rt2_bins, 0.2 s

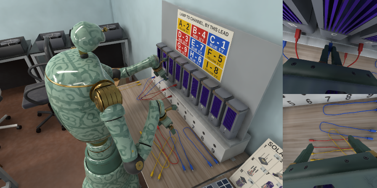R 360 -273 152, 37 1 -93, 0 -100 -1, 110. L 632 100 180, 49 -9 -87, -17 -98 0, 11. Base. Camera -108 -829 981, 38 68 -63, 85 -53 -6

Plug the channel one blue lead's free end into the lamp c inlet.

0 128 128 128 128 128 128 0 133 127 128 128 128 128 242 128 128 128
